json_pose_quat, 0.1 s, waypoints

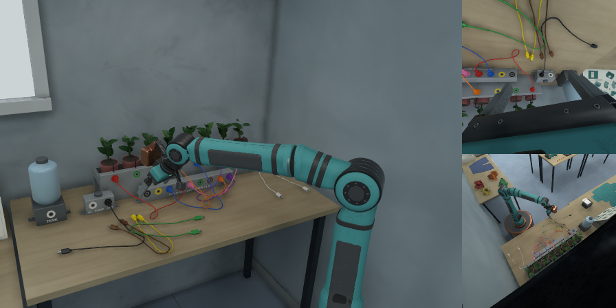R 684 269 214, 57 15 -81, -26 97 0, 110. Camera -440 917 910, 68 -61 -40, -65 -76 5
{"arm": {"position": [0.684, 0.269, 0.214], "rotation": [0.307, -0.123, 0.943, 0.040], "gripper": 0.110}}

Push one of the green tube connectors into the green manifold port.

{"arm": {"position": [0.684, 0.267, 0.212], "rotation": [0.307, -0.102, 0.946, 0.033], "gripper": 0.070}}
